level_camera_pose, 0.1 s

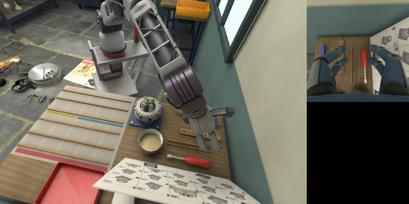R 226 450 227, 56 82 -11, -19 0 -98, 55, tips 19 -36 147, 18 35 147, -18 35 146, -18 -35 146. Camera 626, 4 77 64, 100 -5 0
R557613307556582489481500402055t500500500i500500500m500500500r500500500

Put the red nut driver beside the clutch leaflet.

done
